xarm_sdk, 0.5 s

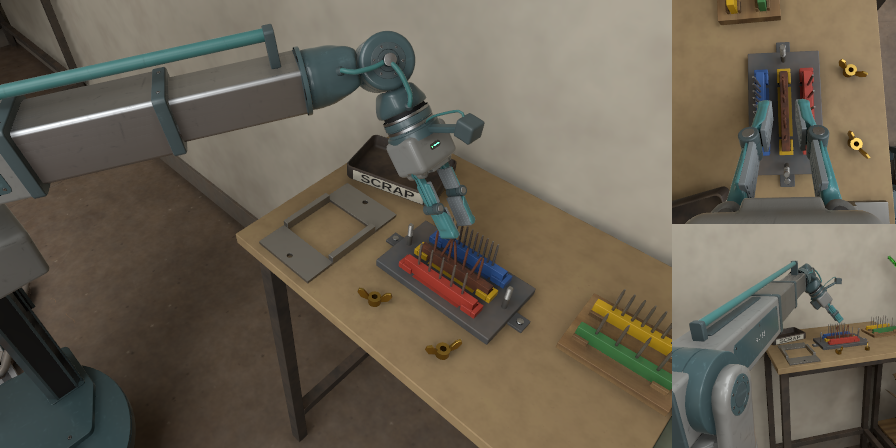R 579 636 113, 62 0 -78, 0 -100 0, 23. Base. Camera 830 180 609, -52 48 -71, 70 71 -2
arm.set_servo_cartesian([579.2, 636.2, 112.6, -179.8, -38.4, -0.2])
arm.set_gripper_position(205)
base.move(0.0, 0.0, 0.0)

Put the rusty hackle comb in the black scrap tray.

arm.set_servo_cartesian([589.2, 636.4, 89.4, -180.2, -38.9, 0.1])
